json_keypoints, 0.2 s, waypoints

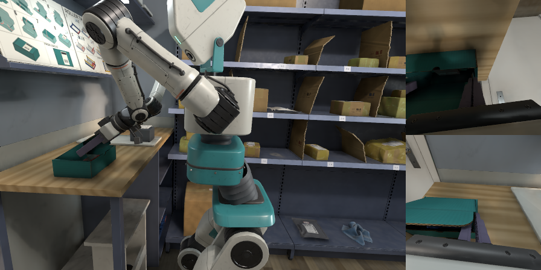R 514 -141 94, 79 2 -61, -4 -100 -7, 10. L 513 48 95, 79 0 -61, -6 100 -7, 2. Base. Camera 60 782 339, 4 -98 -21, -100 -4 4
{"right": {"points": [419.6, -143.3, 167.3, 515.0, -126.4, 94.9, 513.9, -156.5, 92.7]}, "left": {"points": [418.0, 47.2, 168.9, 512.2, 58.6, 94.6, 513.4, 36.5, 96.1]}, "base": [0.0, 0.0, 0.000]}

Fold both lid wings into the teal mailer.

{"right": {"points": [420.7, -142.9, 168.3, 515.8, -124.5, 95.5, 514.4, -158.6, 93.1]}, "left": {"points": [418.3, 46.9, 168.0, 512.3, 58.5, 93.4, 513.5, 35.6, 95.0]}, "base": [-0.3, 0.0, 0.000]}
